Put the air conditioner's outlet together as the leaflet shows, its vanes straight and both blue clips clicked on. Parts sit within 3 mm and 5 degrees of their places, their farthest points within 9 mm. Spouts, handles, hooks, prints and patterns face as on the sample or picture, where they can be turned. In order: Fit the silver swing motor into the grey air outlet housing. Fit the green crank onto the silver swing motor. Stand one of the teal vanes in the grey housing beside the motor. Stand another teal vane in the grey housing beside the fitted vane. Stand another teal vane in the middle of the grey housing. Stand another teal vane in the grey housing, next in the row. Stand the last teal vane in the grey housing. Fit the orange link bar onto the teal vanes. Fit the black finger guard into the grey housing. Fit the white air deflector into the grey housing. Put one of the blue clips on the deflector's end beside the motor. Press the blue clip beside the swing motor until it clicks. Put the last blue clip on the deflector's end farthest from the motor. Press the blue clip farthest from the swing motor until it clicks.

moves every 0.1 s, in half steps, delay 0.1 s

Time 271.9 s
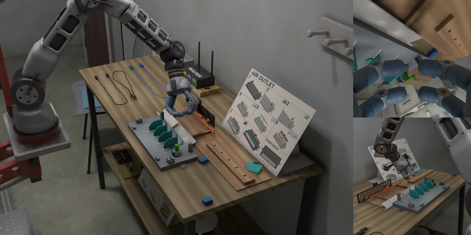C531 R506715609515578440587460471014t519485631i518515631m482515631r482485631e425606635

R585506434535550460500
R585508434535548460500
R586508437534548462500
R586510437534548462500
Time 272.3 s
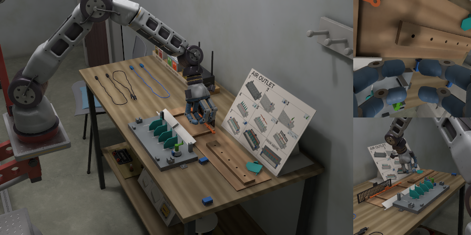C531 R524717596518587454558453433014t519485631i518515631m482515631r482485631e432612624

R584512436535550460500
R582514435535550460500
R582516435534550462500
R582518437534550462500
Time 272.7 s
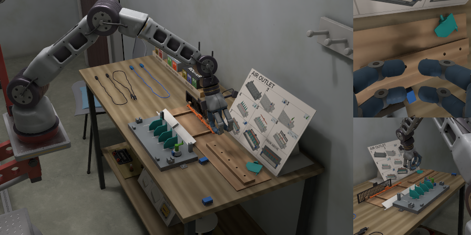C531 R542719584528591469518463409014t519485631i518515631m482515631r482485631e440620614

R581520439535550460500
R577522442535548460500
R574524445534548462500
R565526450533546464500
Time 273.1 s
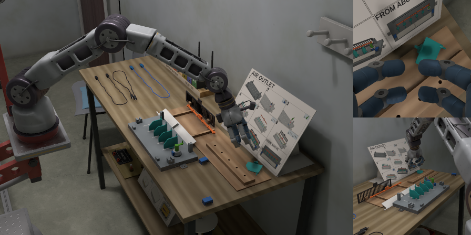C531 R559723572542588479478487403014t519485631i518515631m482515631r482485631e447632604

R555528458530542467500
R536524472522532475500
R521518487512520483500
R509508495506510492500
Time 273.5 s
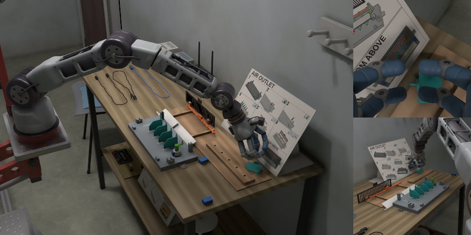C531 R570728563555582482451514414014t519485631i518515631m482515631r482485631e451642598

hold
hold
hold
R497506497
